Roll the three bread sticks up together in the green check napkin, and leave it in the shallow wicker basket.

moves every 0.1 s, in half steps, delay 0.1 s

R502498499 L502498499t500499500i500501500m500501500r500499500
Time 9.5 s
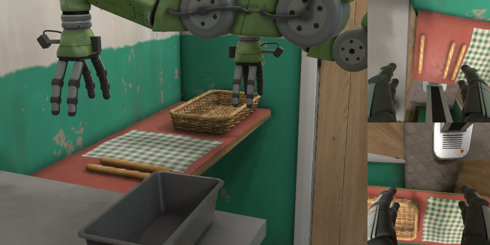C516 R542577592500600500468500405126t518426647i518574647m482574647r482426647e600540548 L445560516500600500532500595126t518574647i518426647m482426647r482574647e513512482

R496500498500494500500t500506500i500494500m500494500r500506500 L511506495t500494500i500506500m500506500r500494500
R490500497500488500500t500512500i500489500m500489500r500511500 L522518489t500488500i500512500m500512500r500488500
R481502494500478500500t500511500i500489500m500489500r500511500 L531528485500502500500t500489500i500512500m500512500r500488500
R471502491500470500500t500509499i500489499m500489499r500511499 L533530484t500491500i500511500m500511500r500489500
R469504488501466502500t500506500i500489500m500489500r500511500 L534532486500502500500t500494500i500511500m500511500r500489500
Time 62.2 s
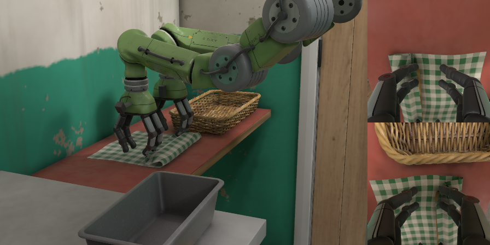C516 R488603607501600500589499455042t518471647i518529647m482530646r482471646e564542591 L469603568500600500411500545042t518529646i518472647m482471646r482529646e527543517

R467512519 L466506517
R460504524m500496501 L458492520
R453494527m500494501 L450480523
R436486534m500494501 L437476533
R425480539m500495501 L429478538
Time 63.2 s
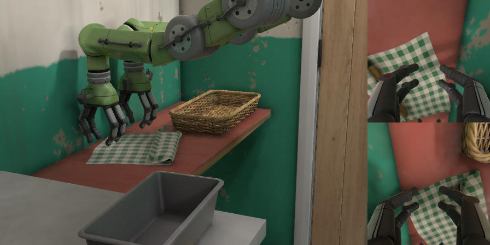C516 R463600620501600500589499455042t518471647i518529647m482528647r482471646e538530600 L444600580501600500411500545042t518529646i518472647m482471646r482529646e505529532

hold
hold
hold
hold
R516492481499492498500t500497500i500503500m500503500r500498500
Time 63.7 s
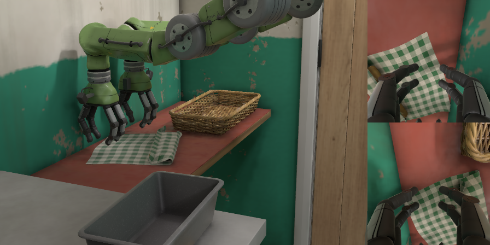C516 R464600620500600500589500455042t518471647i518529647m482528647r482471646e538530600 L444600580500600500411500545042t518529646i518472647m482471646r482529646e505529532

R531484461499484498500t500492500i500508500m500509500r500492500
R546480440498478497500t500487500i500513500m500514500r500487500
R556482428498474494500t500487500i500514500m500514499r500486500
R561488420497472492500t500491500
R559496418498472494500m500505500
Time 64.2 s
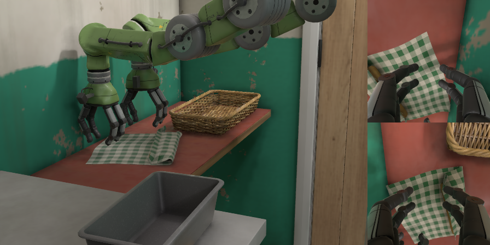C516 R472596609503600499595497469065t518459647i518540647m482540647r482460646e547533594 L445600580500600500411500545042t518529646i518472647m482471646r482529646e505529532

R552504426498476494500m500502500
R545514439499480496500
R528526460499486498500
R515538480499492498500e508506494 Le497500502
R507540493
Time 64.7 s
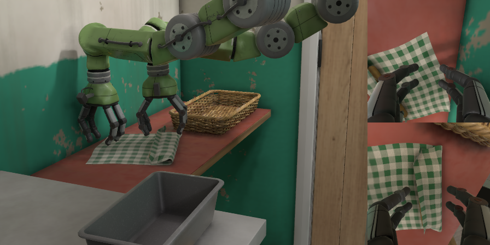C516 R485599591506600500599494489074t518455647i518545647m482545647r482455646e558538587 L445600580500600500411500545042t518529646i518472647m482471646r482529646e505529532

R503536498
R503524500
R503514500
R505506497500504500500
R510504493500508500500
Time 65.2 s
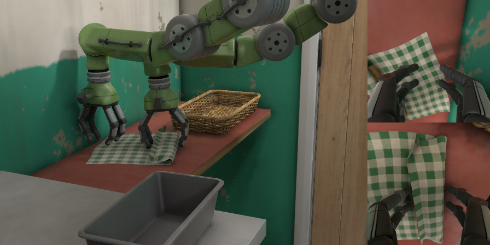C516 R485607591507600499599493490074t518455647i518545647m482545647r482456646e558539587 L444600580500600500411500545042t518529646i518472647m482471646r482529646e505529532

R515504490500514500500r500499501
R520504486500518497500
R523504484500522497500
R526504481500526497500r500502501
R528504480500526497500r500503501
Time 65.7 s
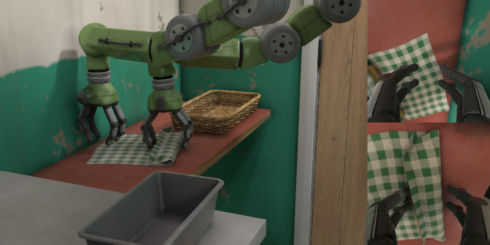C516 R488607588506600499597494477074t518455647i518545647m482545647r482452646e562541586 L444600580500600500411500545042t518529646i518472647m482471646r482529646e505529532

R526504481500526497500r500504501
R523504484499524498500r500505501
R520504486498518497500r500505501
R514498492499510496500r500505500
R508490497r500505500
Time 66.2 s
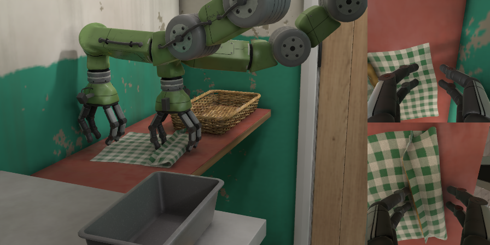C516 R493607584505600497590494456074t518455647i518545647m482545647r482453647e567543586 L445600580500600500411500545042t518529646i518472647m482471646r482529646e505529532

R502470499r500504500
R497452502500500500500t500503500i500497500m500497500r500503500
R486454518501500502500t500508500i500492500m500492500r500507500
R471464535502500503500t500512500i500488500m500488500r500511500
R450480558502500503500t500512500i500488500m500488500r500512500
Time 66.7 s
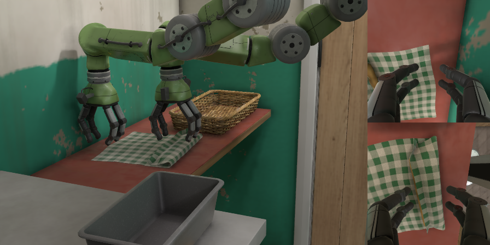C516 R492599585505600497589494455069t518458647i518543647m482542647r482460647e566540586 L445600580500600500411500545042t518529646i518472647m482471646r482529646e505529532

R435492578502500503500t500502500i500497500m500497500r500503500
R431502586502500503500t500508498i500488498m500488498r500512497
R431506589503500505500t500504500i500496500m500496500r500502500
R436510585502500506500t500506499i500492499m500492499r500509498
R441510579502500506500t500500501i500501501m500501501r500497501
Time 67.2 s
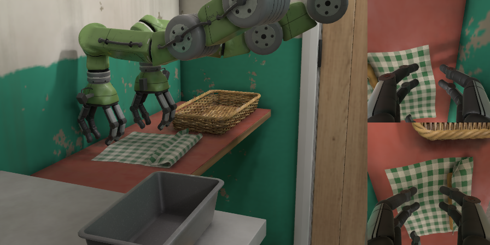C516 R475597605503600499589497455041t518471646i518528646m482528646r482474646e550535593 L444600580500600500411500545042t518529646i518472647m482471646r482529646e505529532

R453508561503500505500
R467506543r500496501
R484504522
R495500506
R500498500
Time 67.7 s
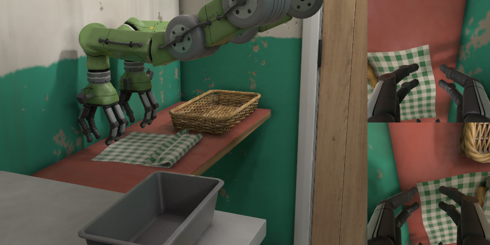C516 R464600620501600500589499455042t518471647i518529647m482528647r482471647e538529600 L444600580500600500411500545042t518529646i518472647m482471646r482529646e505529532

hold
hold
hold
R497508492500494500500 L503508490500494500500
R494518485500488500500 L506516481500488500500
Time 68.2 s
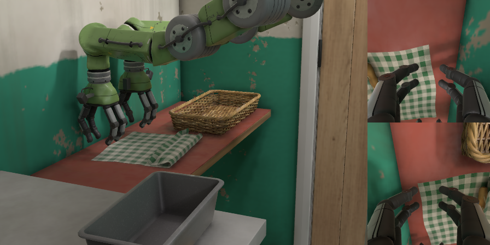C516 R463600620500600500589500455042t518471647i518529647m482529647r482471647e538529600 L445600580500600500411500545042t518529646i518472647m482471646r482529646e505529532

R493524480500486500500 L507524475500486500500
R494526482500486500500 L504524478500486500500
R497526490 L504526485
R499522496t500503500i500497500m500497500r500503500 L503522493t500498500i500503500m500502500r500498500
R503516500t500505500i500495500m500495500r500505500 L503516498t500496500i500505500m500504500r500496500
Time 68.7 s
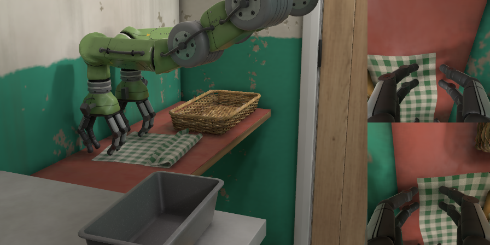C516 R461606616501600500594499465042t518471647i518529647m482529647r482471647e535529599 L445606575500600500407500536042t518529646i518472647m482471646r482529646e507533529

R504510499t500505500 Lt500496500m500504500r500496500
Rt500505500i500495500m500495500r500505500 Lt500496500i500505500m500504500r500496500
Rt500505500i500495500m500495500r500505500 L500506500t500496500i500504500m500504500r500496500
Rt500505500i500495500m500495500r500505500 Lt500496500i500504500m500504500r500496500
Rt500505500i500495500m500495500r500505500 Lt500496500i500504500m500504500r500496500
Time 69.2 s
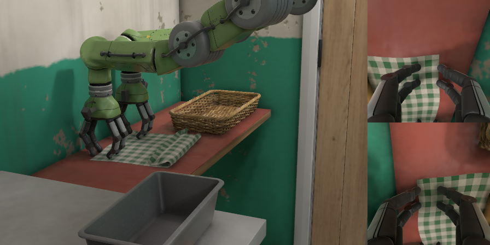C516 R461607616500600500594500465030t518478647i518524646m482524646r482476646e535529599 L446607575500600500407500536031t518524646i518477646m482476646r482524646e506532530

Rt500505500i500495500m500495500r500505500 Lt500496500i500504500m500504500r500496500
R504510499500500500500t500505500i500496500m500496500r500505500 Lt500496500i500504500m500504500r500496500
Rt500505500i500496500m500496500r500505500 Lt500496501m500504501r500496501
Rt500505500i500496500m500496500r500505500 Lt500496501i500503501r500496501
Rt500505500i500496501m500496501r500505500 Lt500495500i500503501m500504501r500496500
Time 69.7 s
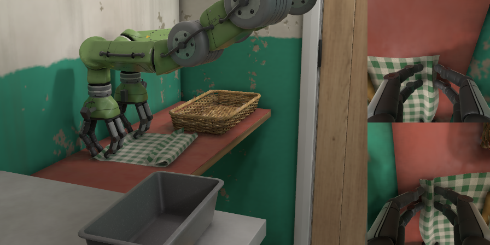C516 R461607616500600500594500465017t518485647i518518646m482518646r482482646e535529599 L445607576500600500407500536021t518518647i518482646m482481646r482519646e506532530

Rt500505500i500496501m500496501r500505500 Lt500494499i500504500m500505500r500494499
Rt500505500i500496500m500496500r500505500 L505506497t500494500i500505500m500505500r500494500
Rt500505500i500495500m500495500r500505500 Lt500495500i500505500m500505500r500495500
Rt500505500i500496500m500496500r500505500 Lt500495500m500504500r500495500
Rt500505500i500496500m500496500r500505500 Lt500494500i500504500m500505500r500495500
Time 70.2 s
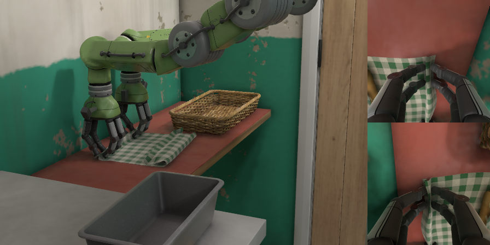C516 R461607616500600500594501465005t518491647i518512646m482512646r482489647e535529599 L445607576500600500407500536008t518511647i518487646m482487647r482512647e506532530

Rt500505500i500496500m500496500r500505500 Lt500495500i500504500m500505500r500495500
R510510497t500506500i500496500m500496500r500505500 Lt500495500i500504500r500495500
Ri500495500m500495500r500505500 Lt500494500i500505500m500505500r500494500
Rt500504499i500494500m500494500r500506500 Lm500505500r500493499
Rt500503498i500498499m500493499r500507499 Lt500494499i500506500m500506500r500492499
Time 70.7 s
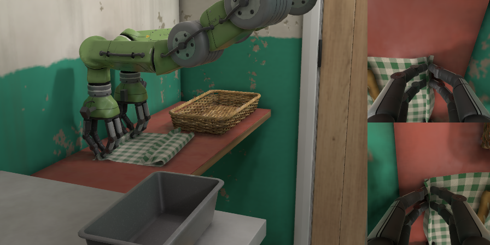C516 R460607617499600501594501465000t518495648i518510648m482509647r482493648e535529599 L445607576499600500407499536000t518506648i518490647m482491647r482508648e506532530

Rt500506498i500495498m500496498r500505498 L508508497499498498500t500497498i500502499m500505499
Rt500513494i500486493m500486493r500515492 Lt500488494i500513494m500513494r500486493
Rt500518491i500477488m500478488r500524487 Lt500481490i500523488m500522488r500476487
Rt500522488i500471484m500473484r500529483 Lt500477488i500529484m500528483r500470482
Lm500528484
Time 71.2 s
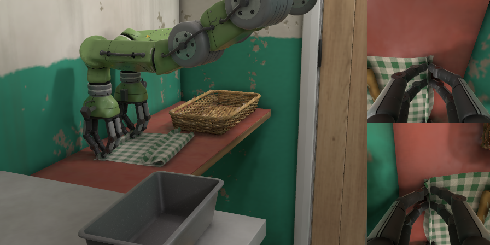C516 R460607617499600500594501465000t518495648i518510647m482508647r482494648e535529599 L445607576499600501406499535000t518505648i518490648m482492648r482507648e507533530

L505508497
R514500495m500473485 L509496496
R520482493r500528484 L514478492
R524462493 L519456492
R527448490 L526446489
R541442485 L540442484
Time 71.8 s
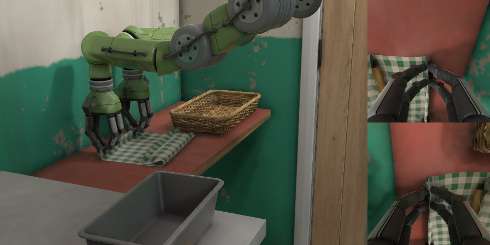C516 R463604616500600500594500465000t518496648i518510647m482508647r482494648e539531598 L447603575500600500406500535000t518505648i518490648m482492648r482507648e509534528

R552436480 L551438478
R566442475 L563442475
R573454472 L573450472
R584470469 L583466468
R587484467 L588484464
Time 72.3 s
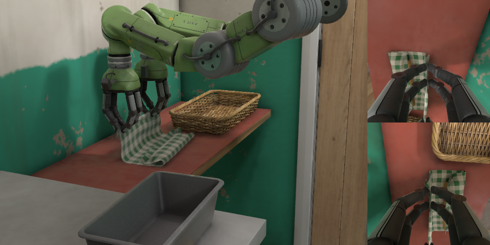C516 R478589610499600500594501465000t518496648i518510647m482508647r482494648e554534594 L461588569499600501406499535000t518505648i518490648m482492648r482507648e521538521

R587502467 L589504466
R584518469 L584518467
R573534472 L575532471
R560546477 L561546476
R549548482 L548550481
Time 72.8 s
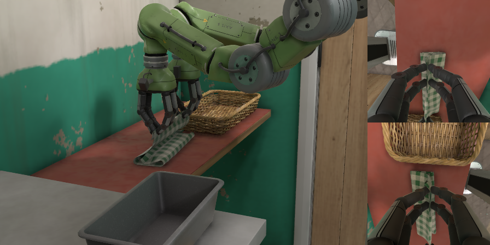C516 R500590602499600500594501465000t518496648i518510647m482508647r482494648e575539589 L484589561499600500406499535000t518505648i518490648m482492648r482507648e538543509

R537540486 L538542485
R529532489 L531534488
R527528490 L526530489
R520518493t500516491i500476488m500478488r500523487 L519518492t500483490i500524487m500523487r500476486
Rt500499496i500494495m500496495r500503495 L513508493t500501496i500506495m500504495r500495494
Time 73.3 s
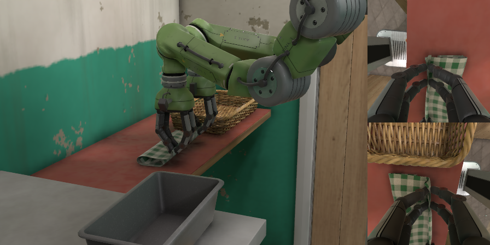C516 R509601598500600500594500465000t518496648i518510647m482508647r482494648e585543587 L493600557500600500406500535000t518505648i518490648m482492648r482507648e546548502

R504500499t500481499i500513499m500515499r500483499 Lt500519498i500487498m500485498r500516498
R506500498t500477500i500520500m500521500r500477500 L505500497t500523499i500481500m500479500r500522499
R508500497t500477500i500522501m500523501r500475500 L508498497t500522500i500478501m500477501r500524500
R509498496t500492500i500509501m500509501r500490501 L510498497t500510501i500488501m500487501r500513501
R511486495t500502500i500499500m500499500r500499500 L509486496t500503500m500496500
